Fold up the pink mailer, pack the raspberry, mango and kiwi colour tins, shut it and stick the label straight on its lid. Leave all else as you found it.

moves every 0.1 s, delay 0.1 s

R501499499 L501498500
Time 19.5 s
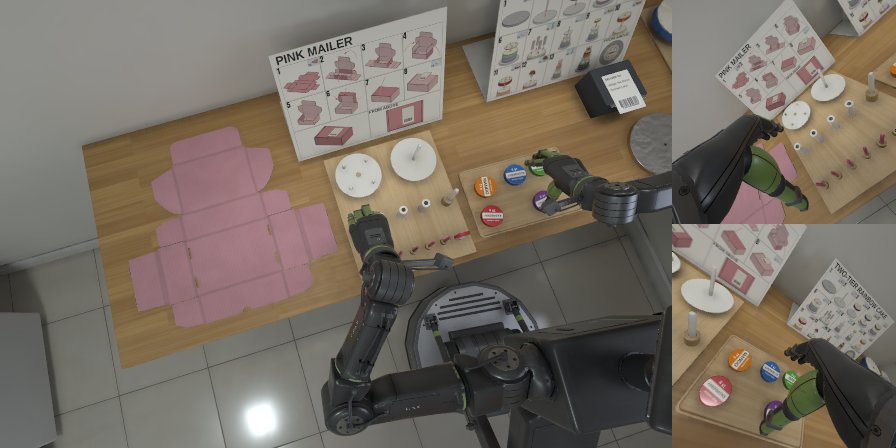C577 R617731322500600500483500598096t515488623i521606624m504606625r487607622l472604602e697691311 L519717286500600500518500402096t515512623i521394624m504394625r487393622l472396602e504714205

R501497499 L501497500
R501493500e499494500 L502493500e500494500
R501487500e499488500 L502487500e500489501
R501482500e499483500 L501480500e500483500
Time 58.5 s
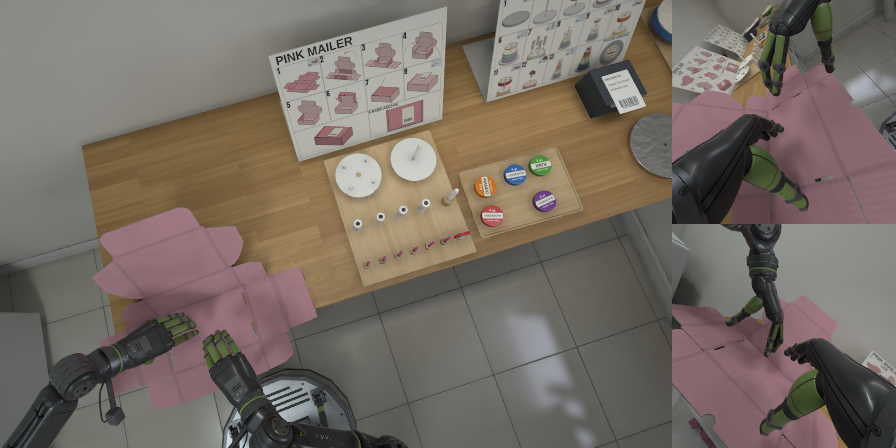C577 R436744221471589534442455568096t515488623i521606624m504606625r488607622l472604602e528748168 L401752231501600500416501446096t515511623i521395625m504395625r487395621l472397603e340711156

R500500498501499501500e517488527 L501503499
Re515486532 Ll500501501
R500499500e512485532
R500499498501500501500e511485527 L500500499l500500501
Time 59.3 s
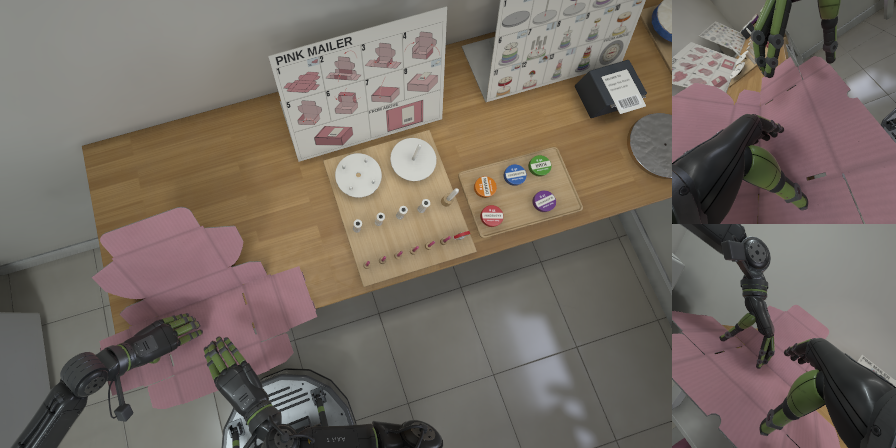C577 R437746217462582544447442562096t515488623i521606624m504606625r488607622l472604602e543739175 L401760231501600501416501446096t515510623i521396625m504395625r487395621l472398604e342715154

R505509482508500506500e513499466 L500513500
R506511483511500509500e513498457 L500513499
R506512483513501511500e510497456 L499514498
R504513485513501511500e506497467
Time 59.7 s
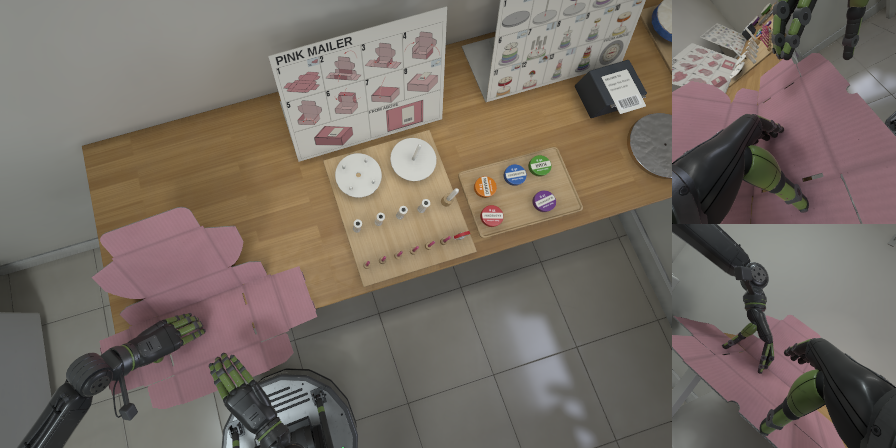C577 R439750210453568556456427552096t515488623i521606624m504606625r488607622l472604602e548738158 L402762231502600503416503446096t515513623i521396625m505397624r487395621l472398604e342716154

R503514490513501510500e502498480 Lt500497501
R502514494513502510500 Lt500496501m499498502
R501514500513503510500
R499513505512503509500 Lt500495501m499497502
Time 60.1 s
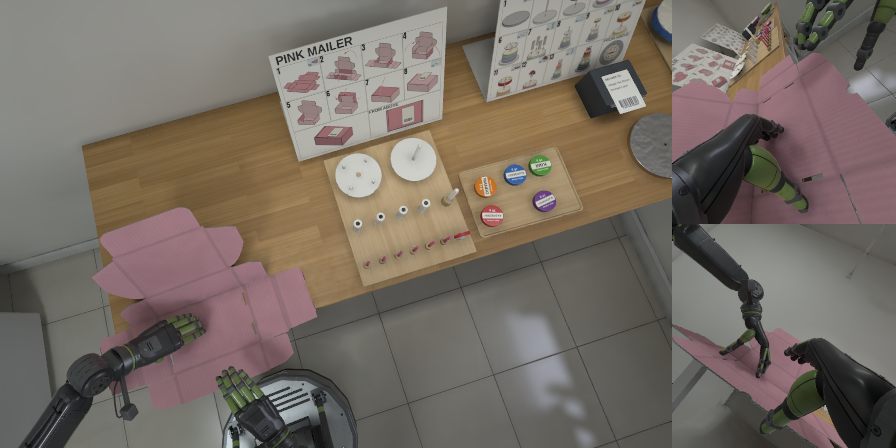C577 R440755206446551567468414539096t515488623i521606624m504606625r488607622l472604602e549737153 L402762231502600503416503446096t515513622i521396625m504397624r487395621l472398604e342716154

R497509511510503508500
R496506516507503506500 Lt500495501
R494501522504502503500 Lt500497501
R492497524501502501500 Lt500499500m499497501
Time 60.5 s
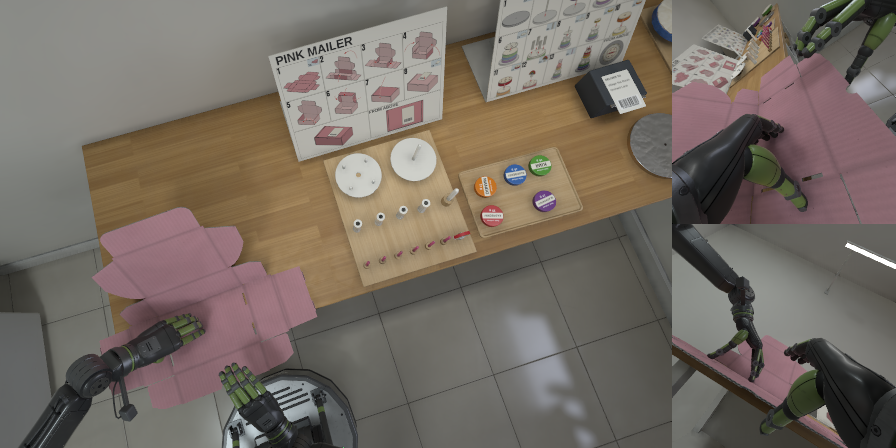C577 R438758213444534576479406527096t515488623i521606624m504606625r488607622l472604602e542742159 L402762231503600503416504446096t515511622i521396625m504396625r487395621l472398604e342716154

R495497516 Lt500502499
Lt500503499
Lm498496502
Rt500502501
R499497503499500499500 Lm498495501
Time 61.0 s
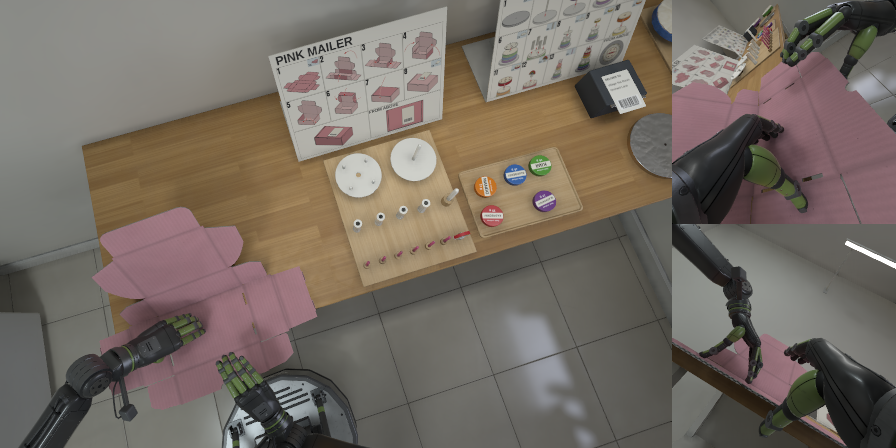C577 R437757216445534576480406528096t515486622i521606624m504606625r488607622l472604602e540743160 L402762231503600504416505446096t515512621i521396625m504397625r487395621l472398604e342716154

R498488506494501496500
R498478508488502493500t499503501 Lm498494500
R498477509486502492500
R500481509485501492500t499505502 Lm498493500
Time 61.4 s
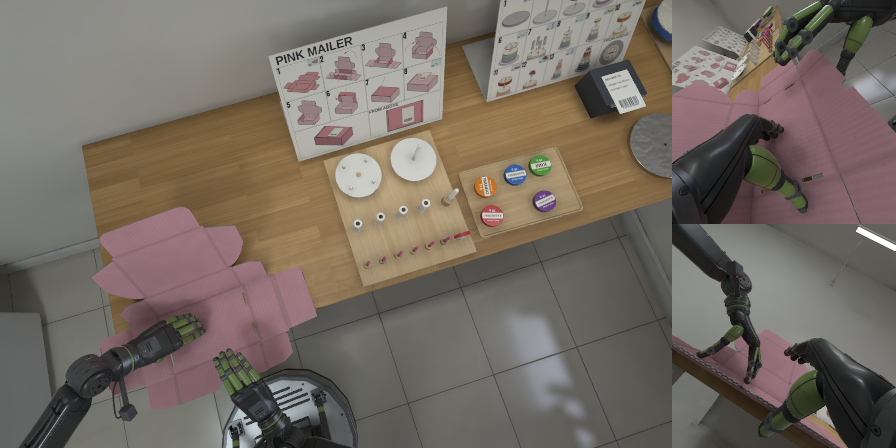C577 R437753218449545574475410537096t516485622i521606624m504606625r488607622l472604602e541743156 L402762231503600504416505446096t515512622i521396625m504397626r487395621l472398604e342716154

R500483511485500492500t499506502
R499484513486498493500t499506502e500501526 Lt499502499
R496487516485497493500t499507502e501499548
R495490519484496491500 L499513499497500502500m500494500
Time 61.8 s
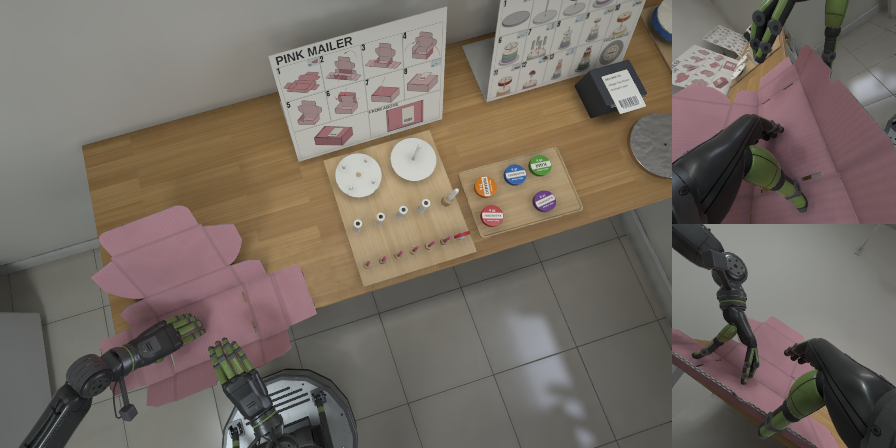C577 R436745222456567559464426557096t516485622i521606624m504606625r488607622l472604602e539744161 L402762231503600504416504446096t515512622i521396625m503395625r487395621l472398604e342716154

R494493521483495491500t498507502 Lm501495501
R493495521483494491500t498507502
R494498520484494491500 Lm501495501
R494501518484493491500
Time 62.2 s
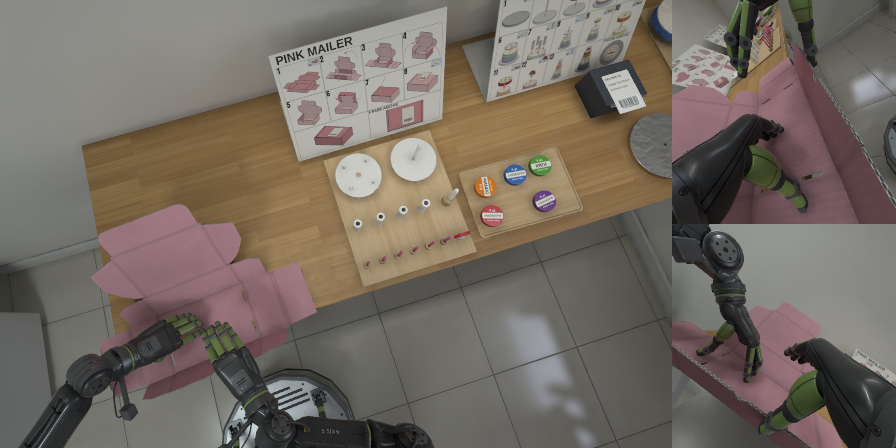C577 R434743228461583540452444568096t516487623i521606624m504606625r488607622l472604602e536741179 L402762231503600504416505446096t515512621i521396625m503395625r487395621l472398604e342716154

R495504515484493491500 Lm501495500
R497507511484493492500t497505501
R498510507484494493500
R498513504484495492500t496504501 L499513497m501496500
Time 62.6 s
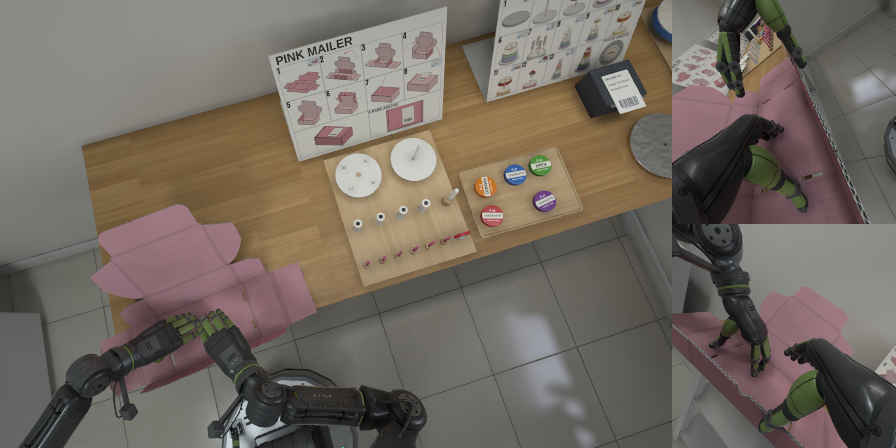C577 R432745232470594516439468573096t517489624i521606624m504606625r488607622l472604602e532735196 L402762231503600504416505445096t515512622i521396625m503395625r487395621l472398604e342716154

R499516503485496492500t495503501
R499518502487498492500
R500519502488499491500t496504501 Lm502496501
R500520502489500490500t497504501
